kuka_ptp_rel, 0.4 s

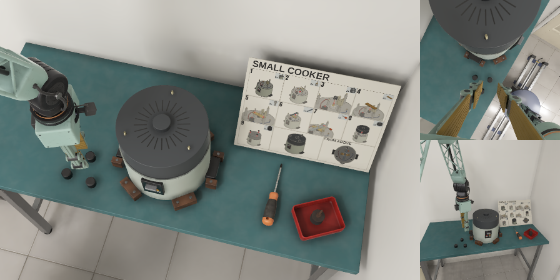R joints 21 32 124 -1 24 49, 609 -220 954, 0 -1 -100, -93 -36 0, 46. Torso joints 146. Base. Camera 168 -679 2141, 43 10 -90, 24 -97 0

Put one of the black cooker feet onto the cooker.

PTP_REL {A1 -0.64, A2 7.38, A3 2.41, A4 0.63, A5 -9.83, A6 0.11}
